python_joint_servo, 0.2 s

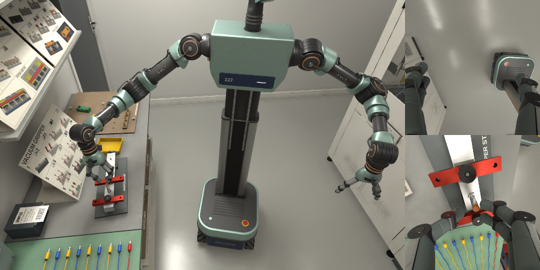R joints 14 51 67 -119 85 60, 474 -561 137, 13 18 -98, -21 97 15, 22, tips 0 -20 145, 12 19 146, -12 19 146. L joints -13 64 100 -118 81 -81, 378 502 139, 0 0 -100, 0 -100 0, 126, tips 0 75 145, 12 -74 147, -12 -74 147. Torso joints 880. Base. Camera 1136 -39 1046, -74 -11 -66, -15 99 1
right.servo_j([0.247, 0.886, 1.167, -2.078, 1.487, 1.047])
right.gripper.move(0.022)
right.move_thumb(0.000, -0.020, 0.145)
right.move_index(0.012, 0.019, 0.146)
right.move_middle(-0.012, 0.019, 0.146)
left.servo_j([-0.234, 1.115, 1.747, -2.057, 1.417, -1.411])
left.gripper.move(0.126)
left.move_thumb(0.000, 0.075, 0.145)
left.move_index(0.012, -0.074, 0.147)
left.move_middle(-0.012, -0.074, 0.147)
torso.move(0.880)
base.move(0.000, 0.000, 0.000)

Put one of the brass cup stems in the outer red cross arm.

right.servo_j([0.253, 0.891, 1.193, -2.187, 1.568, 1.062])
right.gripper.move(0.024)
right.move_thumb(0.000, -0.021, 0.145)
right.move_index(0.012, 0.020, 0.147)
right.move_middle(-0.012, 0.021, 0.146)
left.servo_j([-0.233, 1.114, 1.746, -2.058, 1.419, -1.412])
